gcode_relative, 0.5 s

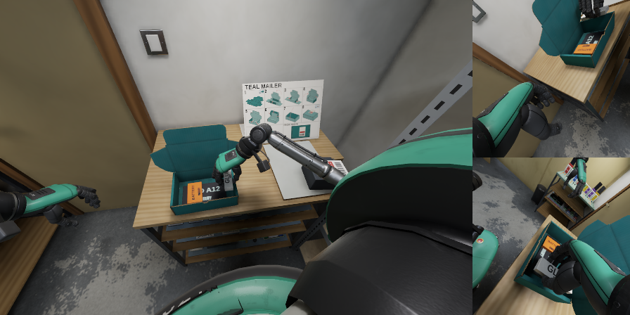R 389 -178 929, 0 0 -100, 32 95 0, 25, tips 15 26 124, 21 66 125, 4 66 126, -13 65 122, -27 62 109. L 464 242 962, -1 1 -100, -65 76 1, 44, tips 15 -17 125, 22 -76 126, 4 -76 125, -13 -77 121, -28 -79 109. Base. Head -29 46. Camera 83 -39 1418, 59 -33 -73, -48 -88 1

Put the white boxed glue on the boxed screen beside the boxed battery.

T1 G91 G1 X15.4 Y32.1 Z-58.4 A0.2 B0.0 C1.1 S10.6
T1 M100 (ring) 0.8 -1.4 -0.2
T2 G91 G1 X0.0 Y0.0 Z0.0 A0.0 B0.0 C0.0 S44.0
